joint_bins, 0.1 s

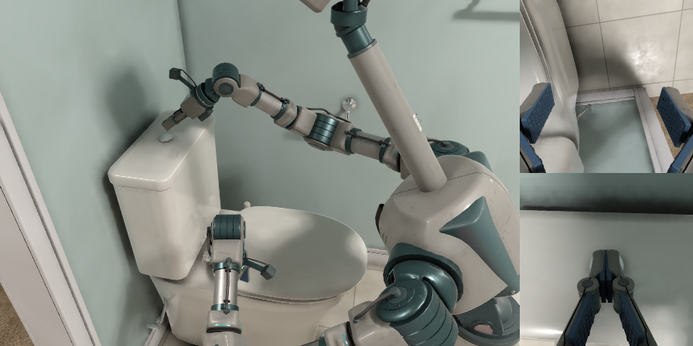R joints 115 20 -44 72 46 -78 -160, 850 -140 846, 76 22 -61, 27 -96 -1, 0. L joints 85 26 -54 111 62 -115 67, 539 103 549, 0 0 -100, 0 100 0, 96. Torso joints 11. Base. Camera 161 719 1411, 36 -74 -57, -91 -42 -3

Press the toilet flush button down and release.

126 128 127 128 127 130 128 0 128 128 128 128 128 128 128 255 128 128 128 128
